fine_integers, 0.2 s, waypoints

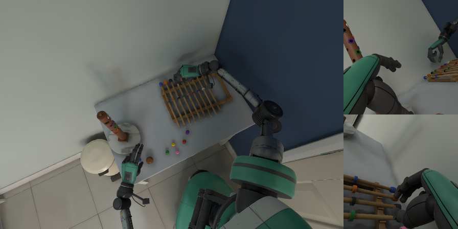R 461 -609 85, 37 11 -92, 88 27 38, 15, tips 15 32 124, 24 62 125, 6 62 125, -10 40 66, -21 39 60. L 507 -160 106, 3 -82 -57, -16 55 -82, 96, tips 15 12 123, 23 -106 124, 6 -106 125, -10 -40 67, -22 -39 60. Base. Camera 309 -76 1079, 12 -32 -94, -94 -33 -1
46059,-60861,8460,17050,23056,4565,1516,1468,3170,12410,2361,6182,12508,602,6190,12494,-986,4019,6647,-2136,3921,5978,50700,-16009,10620,2440,-27250,14379,9600,1515,1226,12300,2325,-10562,12426,597,-10622,12529,-1007,-4020,6650,-2155,-3864,5978,0,0,0

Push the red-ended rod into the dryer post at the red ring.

42126,-61973,8450,15149,25556,3377,1513,1452,3178,12441,2360,6186,12506,600,6194,12491,-993,4028,6601,-2150,3922,5928,50719,-16015,10605,2439,-27248,14380,9600,1511,1200,12309,2257,-10569,12422,550,-10623,12529,-1012,-4009,6679,-2056,-3836,5980,6,1,0
